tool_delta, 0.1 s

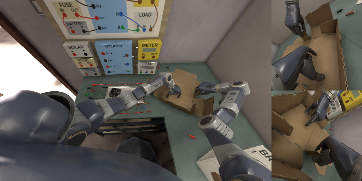R 502 604 394, 17 95 25, -83 0 56, 6, tips 15 31 124, 15 62 125, 6 43 74, -10 40 66, -21 39 59. L 308 649 382, 1 100 -8, -100 1 -2, 54, tips 16 1 124, 15 -92 126, 7 -45 66, -10 -42 59, -21 -41 53. Base. Head 20 55. Camera 665, 0 82 57, 100 0 0

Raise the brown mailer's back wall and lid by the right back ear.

R499500501500500500498t500504500i500497500m500500500r500500500l500500500 L500505515499501500498t499499501i500499500m500501504r500501503l500501503 B500500500
